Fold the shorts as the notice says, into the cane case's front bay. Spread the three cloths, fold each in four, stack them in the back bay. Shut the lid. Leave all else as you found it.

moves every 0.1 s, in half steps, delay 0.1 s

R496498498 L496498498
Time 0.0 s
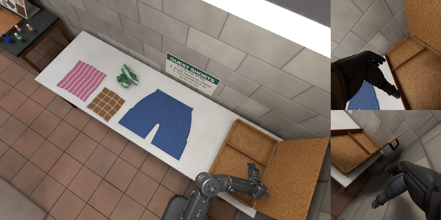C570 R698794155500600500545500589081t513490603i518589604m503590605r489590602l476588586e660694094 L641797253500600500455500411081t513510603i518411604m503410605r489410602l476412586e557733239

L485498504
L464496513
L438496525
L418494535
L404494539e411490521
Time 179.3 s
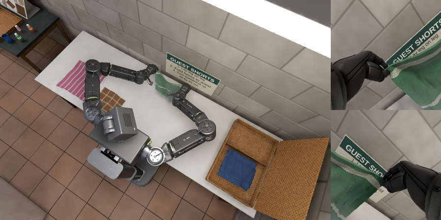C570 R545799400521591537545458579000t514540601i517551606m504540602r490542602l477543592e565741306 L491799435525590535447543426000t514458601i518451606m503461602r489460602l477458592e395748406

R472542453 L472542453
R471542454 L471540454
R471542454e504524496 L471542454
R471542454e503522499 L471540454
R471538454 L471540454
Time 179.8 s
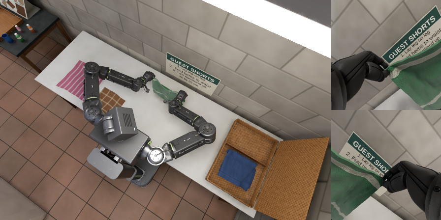C570 R539808391521591537545458579000t514540601i517551606m504540602r490542602l477543592e566747304 L485808425525590535447543426000t514458601i518451606m503461602r489460602l477458592e391753405

R477534462 L477534462
R483522471 L483524471e496512498
R491514482 L490514484
R496506491 L496506491
hold
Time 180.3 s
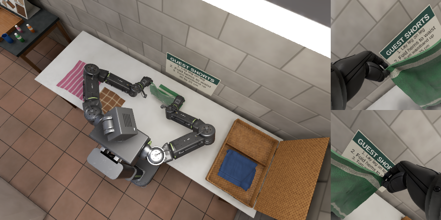C570 R535814384521591537545458579000t514540601i517551606m504540602r490542602l477543592e566751304 L481814419525590535447543426000t514458601i518451606m503461602r489460602l477458592e389757404

hold
hold
hold
hold
hold
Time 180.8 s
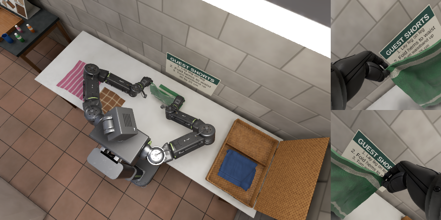C570 R535814384521591537545458579000t514540601i517551606m504540602r490542602l477543592e566752304 L481814419525591535447542426000t514458601i518451606m503461602r489460602l477458592e389757404

R499498497
hold
hold
hold
hold
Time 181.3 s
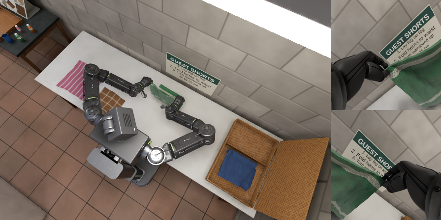C570 R535814384521591537545458579000t514540601i517551606m504540602r490542602l477543592e566752304 L481814419525591535447542426000t514458601i518451606m503461602r489460602l477458592e389757404

hold
hold
hold
hold
hold
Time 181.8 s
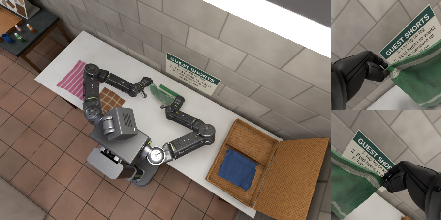C570 R535814384521591537545458579000t514540601i517551606m504540602r490542602l477543592e566752304 L481814419525591535447542426000t514458601i518451606m503461602r489460602l477458592e389757404

hold
hold
B495500500
B483500500
B468500500
B455500501
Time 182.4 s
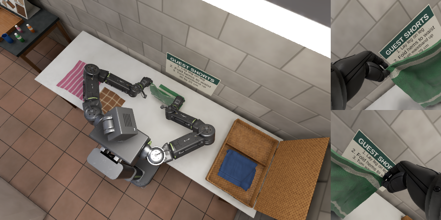C570 R534815383520591536545458579000t514540601i517551606m504540602r490542602l477543592e565752301 L480815418524591534447542426000t514458601i518451606m503461602r489460602l477458592e387757402

B446500501
B440500501
B439500500
B443500500
B452500501
